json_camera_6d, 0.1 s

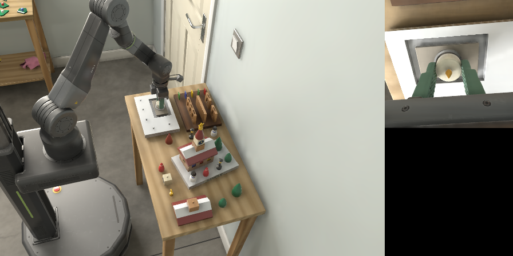R -150 -118 1670, -8 63 77, 31 75 -59, 35. Base. Camera 1273, 7 -63 -77
{"arm": {"position": [-0.150, -0.118, 1.670], "rotation": [0.949, -0.188, 0.255, 0.306, 0.751, -0.585], "gripper": 0.035}, "base": [0.000, 0.000, 0.000]}

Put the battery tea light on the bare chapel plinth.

{"arm": {"position": [-0.150, -0.115, 1.673], "rotation": [0.949, -0.188, 0.254, 0.306, 0.751, -0.585], "gripper": 0.030}, "base": [0.000, 0.000, 0.000]}
